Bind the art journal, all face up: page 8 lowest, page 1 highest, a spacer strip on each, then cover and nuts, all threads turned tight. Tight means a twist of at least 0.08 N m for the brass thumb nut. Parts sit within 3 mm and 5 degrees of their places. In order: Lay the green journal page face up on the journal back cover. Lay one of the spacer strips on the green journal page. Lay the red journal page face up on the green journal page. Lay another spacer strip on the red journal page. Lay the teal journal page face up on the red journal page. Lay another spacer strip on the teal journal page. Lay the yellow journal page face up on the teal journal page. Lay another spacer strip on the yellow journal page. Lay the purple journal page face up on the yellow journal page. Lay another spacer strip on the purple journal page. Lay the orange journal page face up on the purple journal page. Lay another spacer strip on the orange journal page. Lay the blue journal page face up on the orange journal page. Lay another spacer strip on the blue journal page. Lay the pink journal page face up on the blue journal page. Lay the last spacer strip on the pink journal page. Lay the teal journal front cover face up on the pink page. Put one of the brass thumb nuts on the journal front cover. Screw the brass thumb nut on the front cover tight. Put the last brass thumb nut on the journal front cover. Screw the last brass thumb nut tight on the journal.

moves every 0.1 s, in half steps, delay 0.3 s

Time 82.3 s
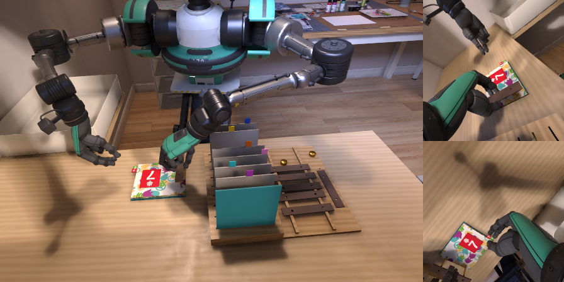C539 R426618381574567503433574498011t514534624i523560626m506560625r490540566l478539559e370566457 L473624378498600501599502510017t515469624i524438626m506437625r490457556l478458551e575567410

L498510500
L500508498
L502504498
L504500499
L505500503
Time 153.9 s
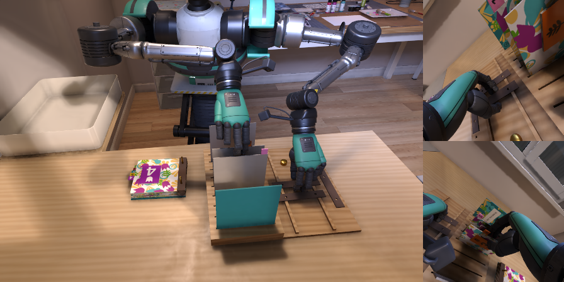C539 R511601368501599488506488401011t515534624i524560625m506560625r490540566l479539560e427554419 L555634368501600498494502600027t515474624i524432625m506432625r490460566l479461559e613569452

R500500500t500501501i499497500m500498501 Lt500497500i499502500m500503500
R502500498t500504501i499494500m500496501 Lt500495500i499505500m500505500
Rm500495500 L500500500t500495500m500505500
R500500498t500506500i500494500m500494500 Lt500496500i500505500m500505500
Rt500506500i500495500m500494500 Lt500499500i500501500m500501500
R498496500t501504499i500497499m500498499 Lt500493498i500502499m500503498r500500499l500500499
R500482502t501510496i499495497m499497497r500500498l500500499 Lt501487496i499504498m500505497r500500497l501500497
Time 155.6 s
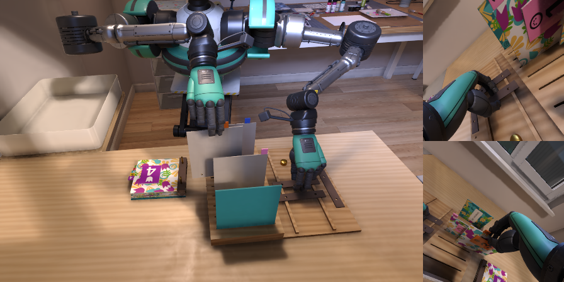C539 R492585367502599488506488401000t515541624i525552625m506553625r491540560l479540554e406548426 L555634368501600498494502600017t515469624i523437625m507437625r491460559l479460554e613569452

R443494484527518484500r500501498l500501498 L500496500
R461496482529520482500 L502484500
R466498483529522482500 L504468499r500499499l500499499
R466498485528522480500r500502499 L506442501
R466500487528522480500 L509418502500502500500
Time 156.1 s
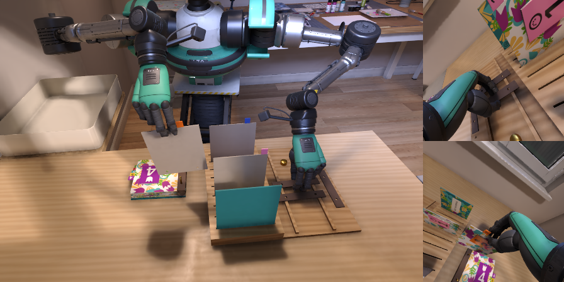C539 R471583364513599503494503400000t515541624i525552625m506553625r490541557l478541552e395551431 L555633368501600498494502600017t515469624i523437625m507437625r490458557l478459552e613568452

R465504489526522480500 L508400500502510500500
R463508492526522480500 L506392501503518497500
R462512494526522478500 L504388499503526497500
R460516496524524478500 L496390499503532497500
R461518498524524478500i497491496m500493497 L484402499505536497500e494480481
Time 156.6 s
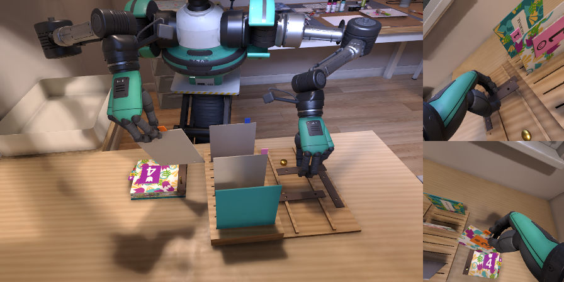C539 R462583361534591523477532408000t515541624i525552625m506553625r490543556l478541551e394554431 L557612368501600499500501600017t515469624i523437625m507437625r490458556l478458551e615565456

R459520499524524478500 L467418501505538495500e489480466
R461522500524524478500 L449440499505538495500e484480452
R460528504524524478500 L430464499505538495500e478484445
R462526506524524478500 L415480496505538495500
R463528508524524478500 L405492498505538497500
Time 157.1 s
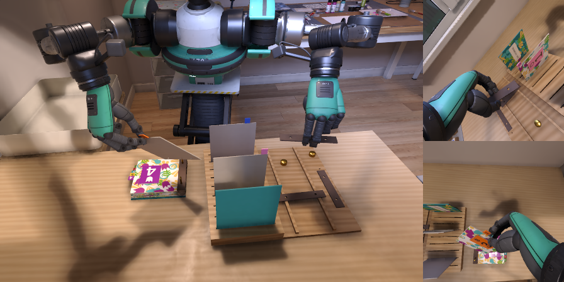C539 R454586361555578531468553422000t515541624i524552625m506553625r490543556l478541551e389559434 L552590369505600501527497596017t515469624i523437625m507437625r490458556l478458551e613561450

R466534513524524478500 L402500499505538497500
R469536517524524477500 L400500499505538497500
R469538517524524477500 L399500497505538497500e447482434
R467540519524522478500 L399500497503538497500e441482437
R470540521524522478500 L401498497503538495500
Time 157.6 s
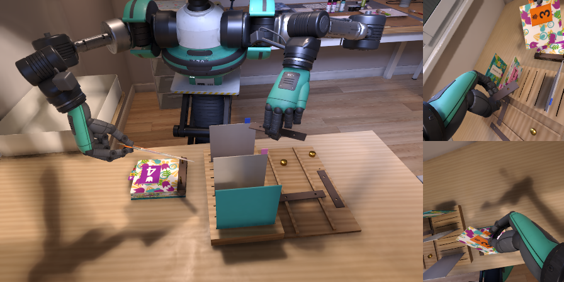C539 R445595363577556531467576445000t515541624i524552625m506553625r490543556l478541551e383566439 L527587368510599504560490579017t515469624i523437625m507437625r490458556l478458551e603557433

R472538524524524478500 L402500499503538495500
R477540525524524478500 L402502499505538497500
R479538527524522478500 L405506498505538497500
R482538529522520479500 L416516500503538497500
R482538532522522481500 L431528501503536497500e440504468
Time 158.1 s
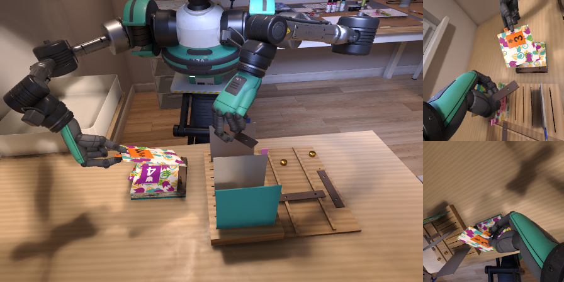C539 R438603368590536524473590467000t515541624i524552625m506553625r490543556l478541551e377573447 L505587367515599504581485557017t515469624i523437625m507437625r490458556l478458551e586555417

R484538532522522481500 L449546501503536497500
R486538532522520481500 L465558499503534497500
R485536528519518482500 L480572500503532497500
R487532525517516484500 L488578501503530497500
R491530516510512490500 L494574501503528497500
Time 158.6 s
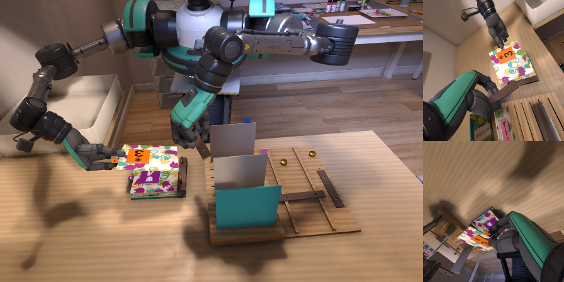C539 R434613376599514509487599492000t515541624i524552625m506553625r490543556l478541551e372578457 L486596366520598502595480524017t515469624i523437625m507437625r490458556l478458551e571558409

R498526509 L496560501502522500500
R500518502 L498534500502512500500
R502508500 L500512500500504500500
hold
hold
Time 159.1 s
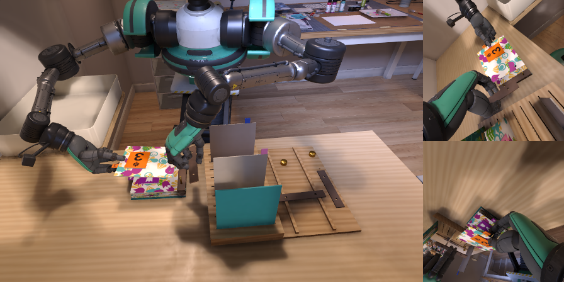C539 R432620379600505501495600500000t515541624i524552625m506553625r490543556l478541551e370581462 L484611366522597500597478504017t515469624i523437625m507437625r490458556l478458551e567566407

hold
hold
R513504501506498499500
R525508501512496497500e510500479
R529510502514496499500
R523510501510496500500
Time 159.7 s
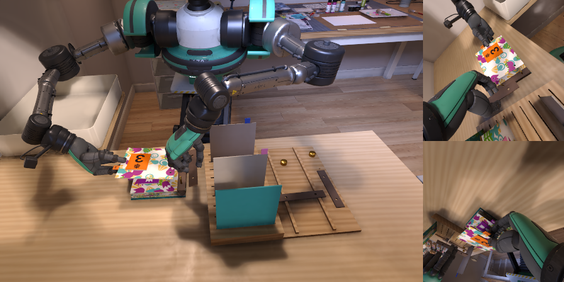C539 R432621379600506501494600500000t515541624i524552625m506553625r490543556l478541551e370581461 L484612366522597500597478503017t515469624i523437625m507437625r490458556l478458551e567566407

R513512501
R504512501
R500508500 L500500500
hold
hold
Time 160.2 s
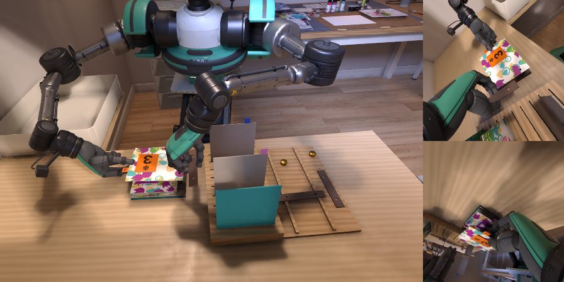C539 R438624379600504504495600509000t515541624i524552625m506553625r490543556l478541551e372582457 L484612366522597500597478503017t515469624i523437625m507437625r490458556l478458551e567566407

hold
R500502500
R500504500
R502508500
R500508500
